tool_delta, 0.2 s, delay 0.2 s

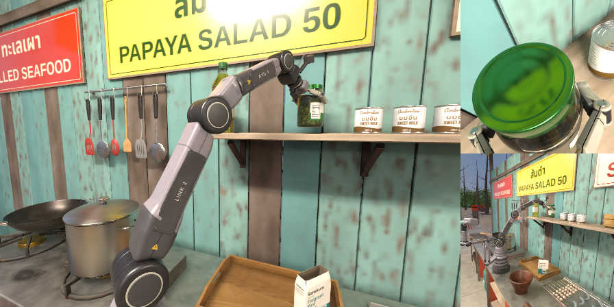R 281 -93 710, 69 49 53, 61 0 -80, 82. Camera 630, 0 11 99, 100 0 0

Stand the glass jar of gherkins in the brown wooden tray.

R475520430495500503491
